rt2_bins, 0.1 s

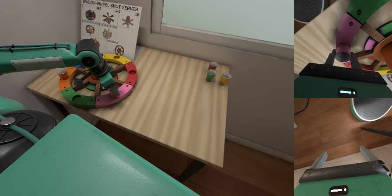R 337 -469 968, 0 0 -100, 0 100 0, 110. L 401 386 868, 22 -12 -97, 50 87 1, 46. Base. Head 32 50. Camera 118 40 1318, 54 33 -77, 52 -85 0

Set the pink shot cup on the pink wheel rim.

0 128 128 128 128 128 128 0 128 128 126 128 128 128 172 128 128 128 128 128
